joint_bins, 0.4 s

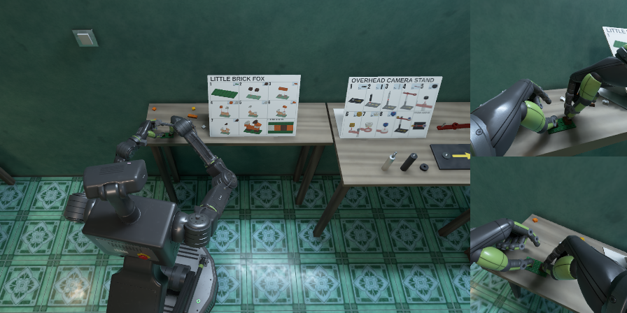R joints 61 9 -48 89 40 -80 49, 559 63 808, -5 37 -93, 97 22 4, 0, tips 17 45 124, 16 54 126, 6 43 73, -10 40 64, -21 39 58. L joints 19 11 -11 119 15 -56 43, 561 110 817, 54 -56 -63, -84 -28 -47, 16, tips 14 -25 124, 15 -69 126, 6 -43 74, -10 -40 66, -21 -39 59. Torso joints 222. Base. Camera -354 -431 2108, 54 10 -84, 19 -98 0

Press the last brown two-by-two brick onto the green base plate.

128 128 128 128 128 128 128 0 128 125 128 128 130 129 128 128 126 128 128 126 129 129 126 128 128 128 128 128 128 128 51 128 128 128 128 128 128 128 128 128 128 128 128 128 128 128 128 128 128 128
